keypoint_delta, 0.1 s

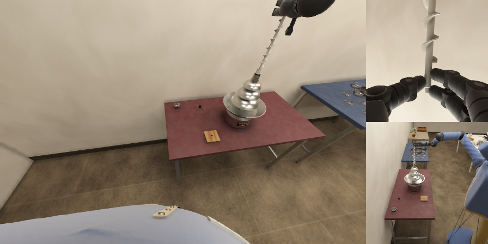R 449 66 703, 36 16 92, -93 -1 36, 4, tips 0 -13 176, 15 14 178, -15 13 178. Base. Camera 768, 0 74 67, 100 1 0

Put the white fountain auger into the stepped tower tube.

R499503500496499502504499499t500516493i500488495m500488495 B500500500
